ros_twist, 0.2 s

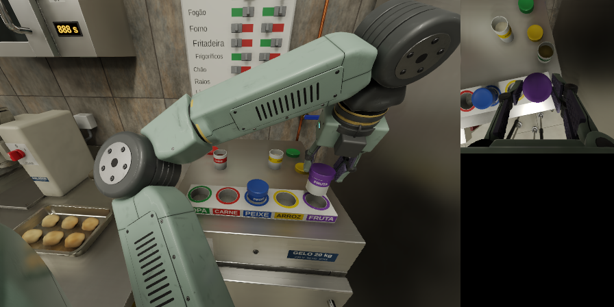R 607 55 128, 37 12 -92, 30 -95 -1, 52. Base. Camera 231 51 344, 71 49 -50, 56 -83 0

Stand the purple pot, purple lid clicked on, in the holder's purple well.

twist: {linear: {x: 0.004, y: -0.023, z: -0.059}, angular: {x: 0.00, y: 0.00, z: 0.00}}
gripper: {position: 0.042}
cmd_vel: {linear: {x: 0.000, y: 0.000}, angular: {z: 0.00}}
